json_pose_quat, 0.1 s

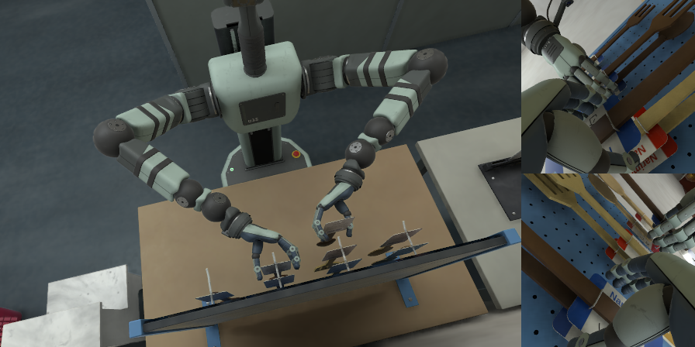R 625 -77 303, 99 4 -13, -5 100 -1, 73, tips 13 -1 104, 18 84 105, 4 84 105, -10 85 102. L 581 75 313, 99 -7 -16, 7 100 0, 44, tips 12 -11 104, 18 -71 105, 3 -65 105, -11 -68 102. Base. Camera 722 -81 1044, -42 3 -91, 22 97 -7
{"right": {"position": [0.625, -0.077, 0.303], "rotation": [0.659, -0.019, 0.752, 0.013], "gripper": 0.073, "thumb": [0.013, -0.001, 0.104], "index": [0.018, 0.084, 0.105], "middle": [0.004, 0.084, 0.105], "ring": [-0.010, 0.085, 0.102]}, "left": {"position": [0.581, 0.075, 0.313], "rotation": [0.649, 0.024, 0.760, -0.022], "gripper": 0.044, "thumb": [0.012, -0.011, 0.104], "index": [0.018, -0.071, 0.105], "middle": [0.003, -0.065, 0.105], "ring": [-0.011, -0.068, 0.102]}, "base": [0.000, 0.000, 0.000]}

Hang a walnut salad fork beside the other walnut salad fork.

{"right": {"position": [0.632, -0.077, 0.303], "gripper": 0.062, "thumb": [0.013, 0.005, 0.104], "index": [0.018, 0.078, 0.105], "middle": [0.004, 0.078, 0.105], "ring": [-0.010, 0.081, 0.102]}, "left": {"position": [0.580, 0.075, 0.313], "gripper": 0.029, "thumb": [0.012, -0.027, 0.102], "index": [0.018, -0.060, 0.105], "middle": [0.003, -0.064, 0.105], "ring": [-0.011, -0.065, 0.102]}}
